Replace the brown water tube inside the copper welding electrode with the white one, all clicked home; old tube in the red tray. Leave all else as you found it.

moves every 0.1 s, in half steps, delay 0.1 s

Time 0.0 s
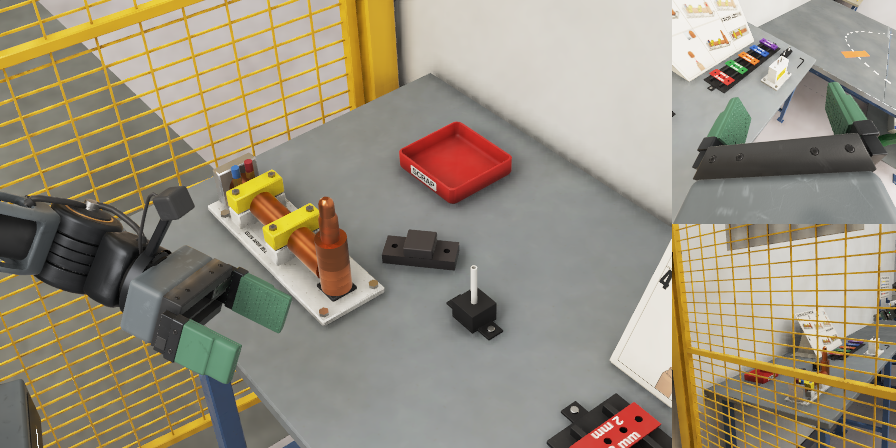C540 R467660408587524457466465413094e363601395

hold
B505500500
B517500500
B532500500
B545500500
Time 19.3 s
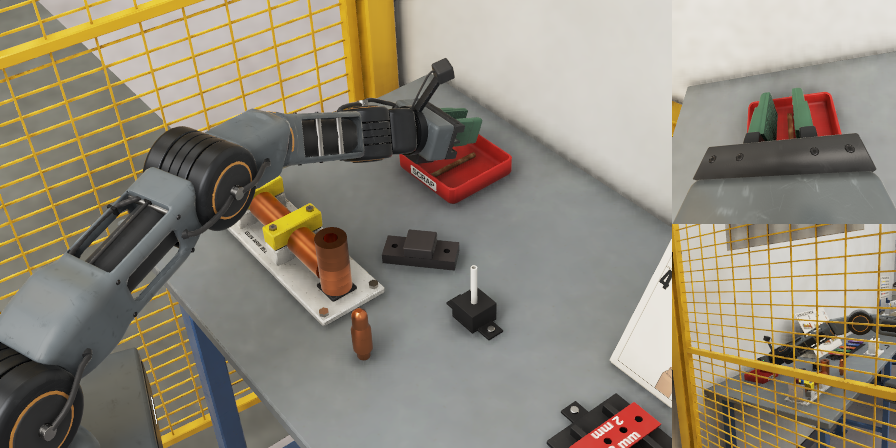C540 R527718562576537553558500418022e446664471

R501498488499502502514
R500494473499504504500
R499488447498510506500
R498484424496514509500
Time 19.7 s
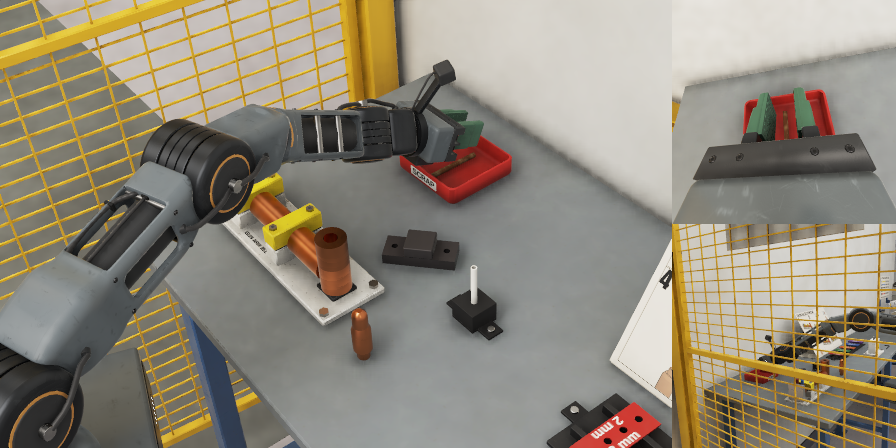C540 R527717557577540551555501416034e446658470

R497480406495516514500
R497478396494518515500
R498478390494520515500
R497478389494520515500
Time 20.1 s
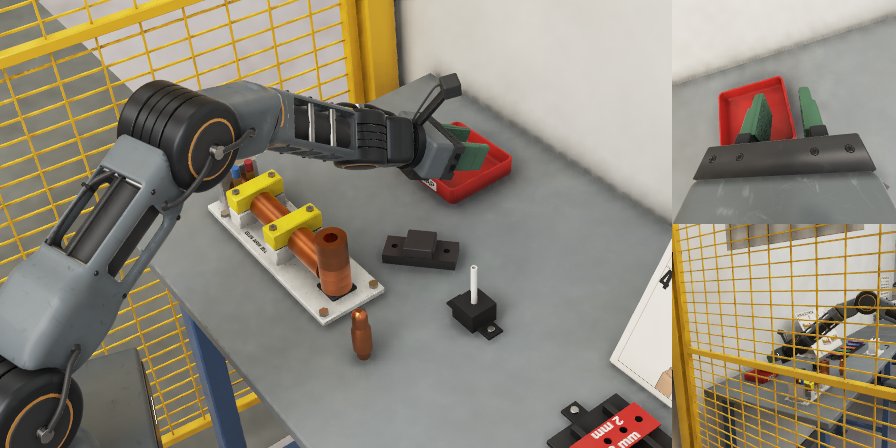C540 R527713536578549540544502410036e444640461

R497478389494520515500
R497478389494518515500
R498476387494520515500
R497476389494520515500
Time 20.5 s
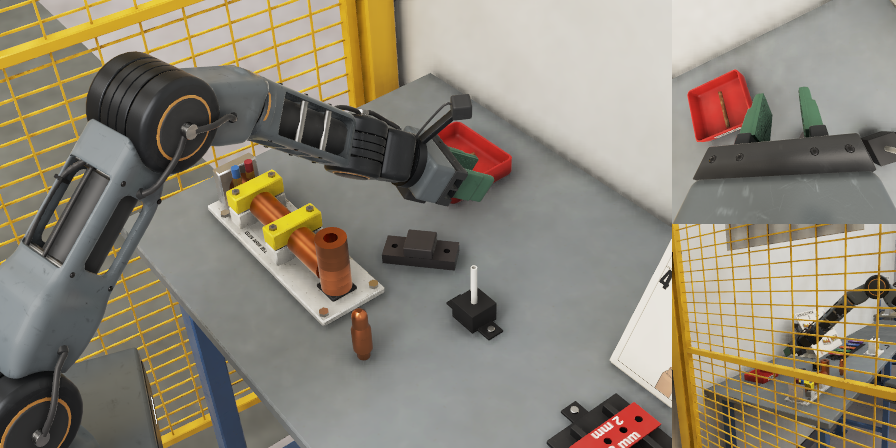C540 R526708516577557529533503406036e443629453

R496478390492520514500
R496478390492520514500
R497480399494518515500
R498484412495516514500
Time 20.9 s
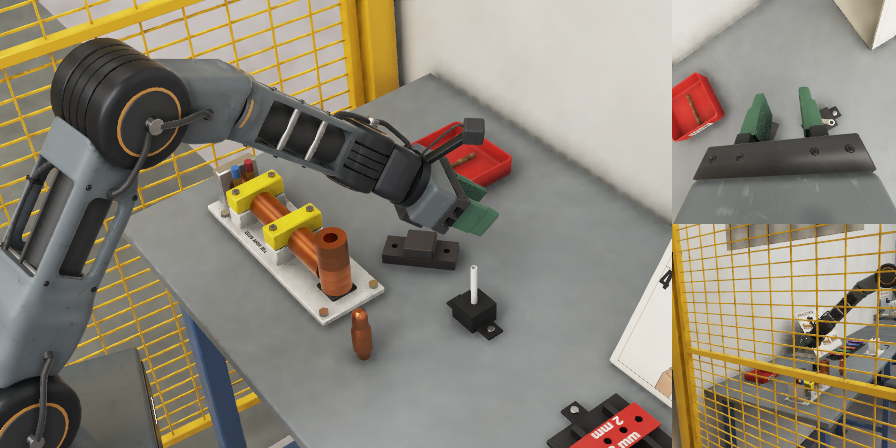C540 R525703491573567515518501402036e438617440

R497500433496512509500
R497516456497508508500
R500526480
R500526493
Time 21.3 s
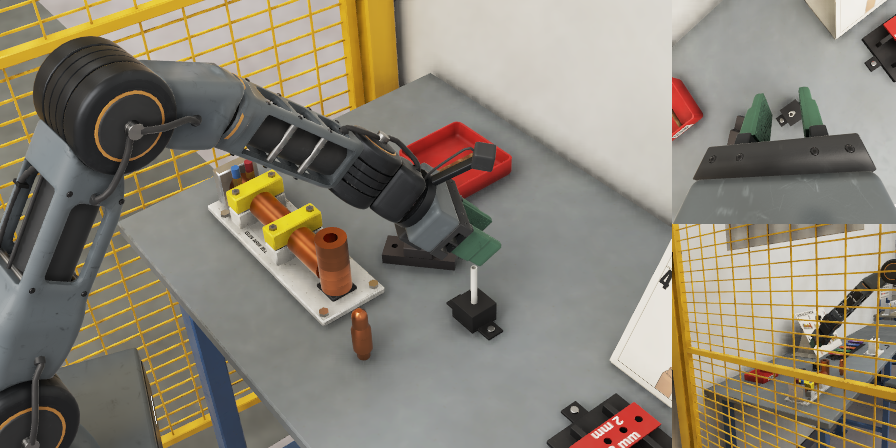C540 R525704481570571509513500401036e438615436

R498516499
hold
R500502500
hold
